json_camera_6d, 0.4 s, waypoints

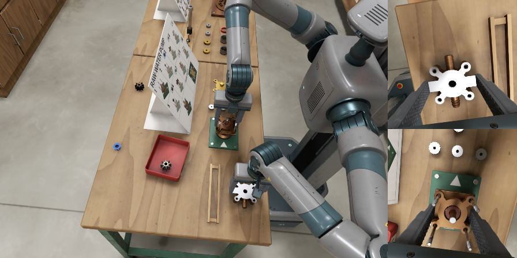R 128 -22 1068, -6 55 83, 99 10 0, 69. L 183 219 960, -6 55 83, -100 -10 0, 91. Base. Camera 944, 6 -55 -83
{"right": {"position": [0.128, -0.022, 1.068], "rotation": [0.083, -0.828, 0.555, 0.995, 0.102, 0.003], "gripper": 0.069}, "left": {"position": [0.183, 0.219, 0.960], "rotation": [-0.079, 0.828, -0.555, -0.995, -0.098, -0.004], "gripper": 0.091}, "base": [0.000, 0.000, 0.000]}

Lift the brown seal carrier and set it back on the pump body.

{"right": {"position": [0.128, -0.022, 1.068], "rotation": [0.083, -0.828, 0.554, 0.995, 0.101, 0.002], "gripper": 0.027}, "left": {"position": [0.183, 0.219, 0.961], "rotation": [-0.079, 0.828, -0.555, -0.995, -0.097, -0.004], "gripper": 0.081}, "base": [0.000, 0.000, 0.000]}
